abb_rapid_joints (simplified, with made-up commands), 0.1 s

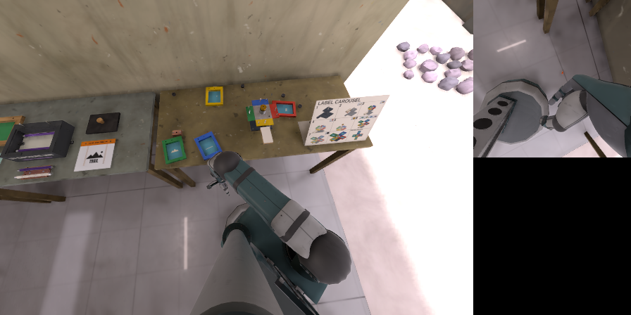R joints -86 92 76 28 15, 63 363 710, -21 -76 -62, 25 57 -78, 17, tips 15 25 124, 15 69 126, 7 44 74. Torso joints 831. Base. Camera -18 210 1757, 27 24 -93, 66 -75 0
MoveAbsJ [-85.8,91.7,75.8,27.7,15.0], v10, fine, tool0;
g_MoveTo 16.9;
Set_thumb [14.8,24.6,124.3];
Set_index [14.8,69.1,125.7];
Set_middle [6.6,43.8,73.8];
Set_torso [831.4];
Set_base [0.0,0.0,0.0];

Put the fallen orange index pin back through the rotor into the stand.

MoveAbsJ [-85.8,91.0,76.7,27.6,15.0], v150, fine, tool0;
Set_thumb [14.7,24.7,124.3];
Set_index [14.6,68.8,125.6];
Set_middle [6.6,43.4,73.9];
Set_torso [808.2];
